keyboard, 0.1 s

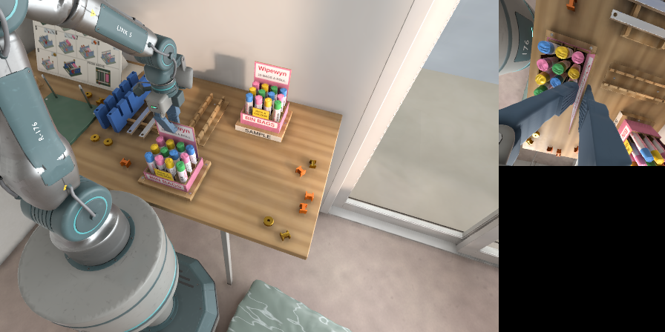R -209 653 627, 0 100 0, 33 0 94, 8. Base. Camera 827, 2 80 59, 100 -2 0

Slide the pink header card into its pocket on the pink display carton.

> r4 z40
